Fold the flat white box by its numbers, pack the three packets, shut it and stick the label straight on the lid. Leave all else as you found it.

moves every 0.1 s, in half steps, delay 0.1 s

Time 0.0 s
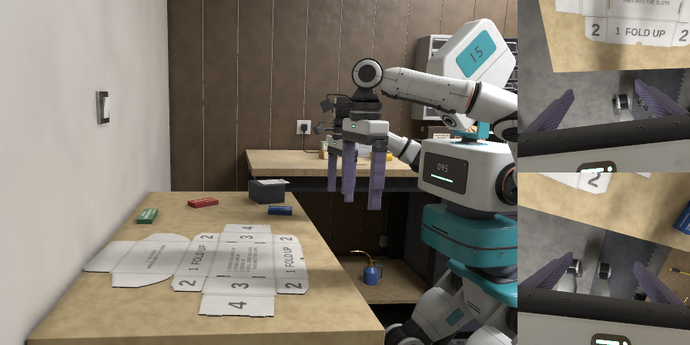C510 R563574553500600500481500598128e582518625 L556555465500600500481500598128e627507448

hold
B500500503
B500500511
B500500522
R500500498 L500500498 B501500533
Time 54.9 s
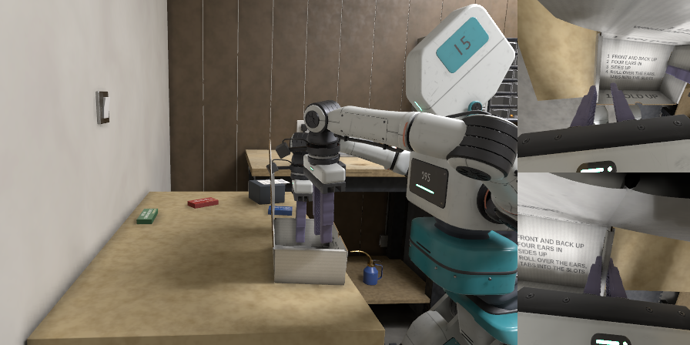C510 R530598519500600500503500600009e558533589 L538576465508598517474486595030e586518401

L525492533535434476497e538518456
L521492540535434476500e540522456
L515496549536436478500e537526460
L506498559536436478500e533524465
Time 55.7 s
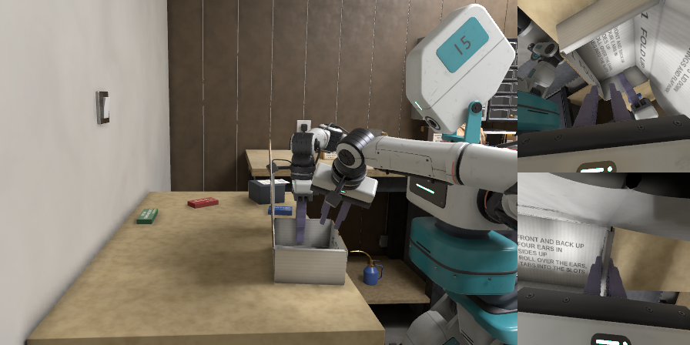C510 R530598519500600500503500600009e558533589 L544574486494573568404477516024e600527385

L496502573532440479497
L496504581529448483500
L497506586522460487497e481372592
L498510590512478493500
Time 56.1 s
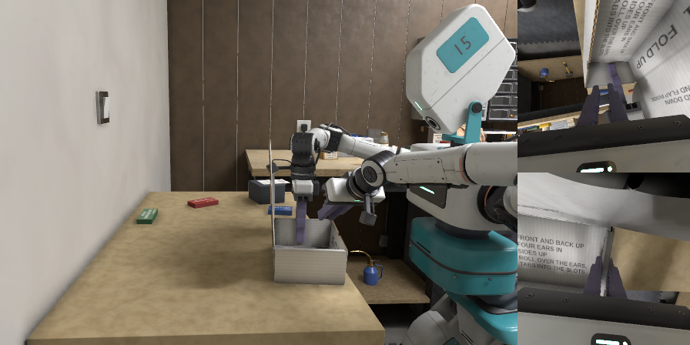C510 R530598519500600500503500600009e558533589 L544575503471558576405494468018e601519388

L497518580505492497500
L496526549
L495532519
L499534506
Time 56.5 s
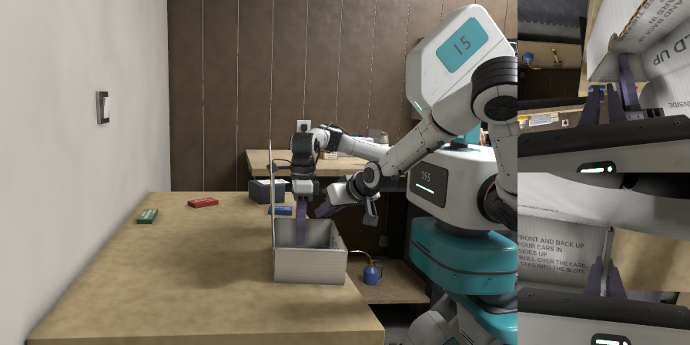C510 R530598519500600500503500600009e558533589 L544578519465555576409500458015e596496415

L500540498498498500497
L501548496
L501552496
R501502496500500500508 L505552495
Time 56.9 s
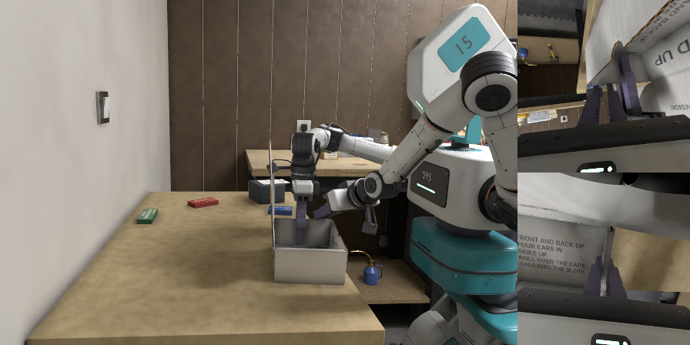C510 R530598519500600500503500600010e558533589 L543580520462549578410499457016e594493421

L505552495488502491500
hold
hold
hold
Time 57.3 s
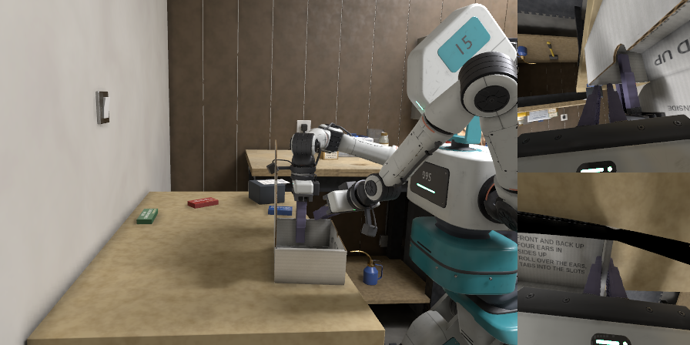C510 R530598519500600500504500600009e558533589 L543580520462548579409499457015e594494421

L503552497486502490508
hold
hold
R500500498500500500490 L508542492e491506504
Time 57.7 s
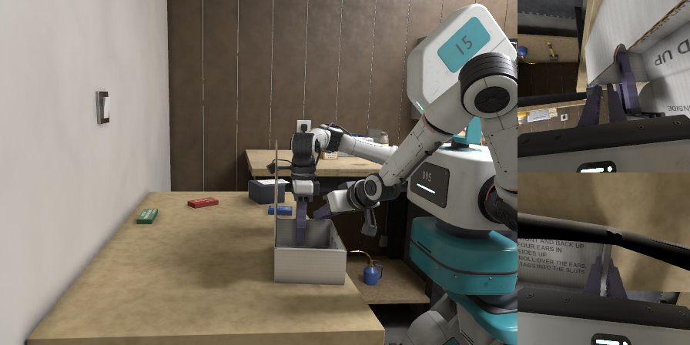C510 R530598519500600500504500600009e558533589 L543580520463548579409499458015e594494420

L512530484e500508484
L517510471483508494500e512528437
L521494458478516497500
L508486442477522502500
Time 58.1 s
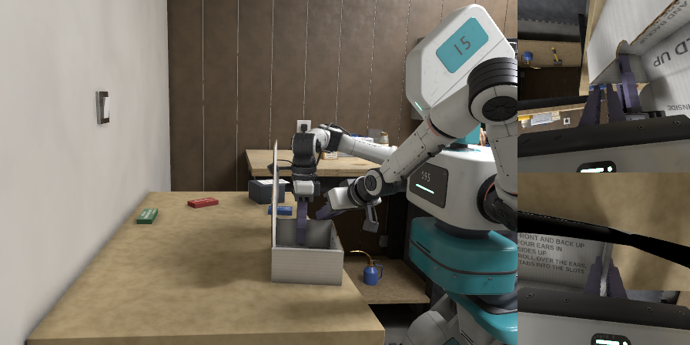C510 R531598519500600501504499600009e558533588 L545579517467555577408499461013e595497414

L492482440477528509500
L491488436475532510500
R500500498 L495486431470538511500
L492484416464548514500
